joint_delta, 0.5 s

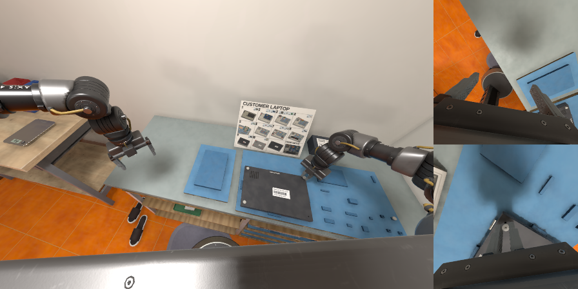R joints 59 60 -86 86 -65 -13 -8, 441 -488 895, 1 0 -100, -87 -50 0, 15. L joints 105 43 -114 118 -72 3 15, 455 296 1099, 0 0 -100, 54 -84 0, 110. Torso joints 900. Base. Camera 117 -4 1592, 63 -3 -78, -5 -100 0

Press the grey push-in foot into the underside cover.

R510503504507481504507497 B500500500
